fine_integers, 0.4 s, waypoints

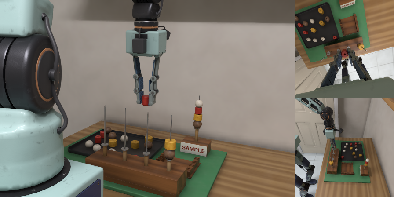R 475 -7 1084, 9 1 -100, -2 -100 -1, 24. Base. Camera -258 -327 1256, 90 39 -22, 40 -92 3
47491,-731,108386,-31323,317,-1375,2362,0,0,0

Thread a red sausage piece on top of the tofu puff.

45466,-8774,109469,-31378,331,-1301,2011,-14,-16,-1
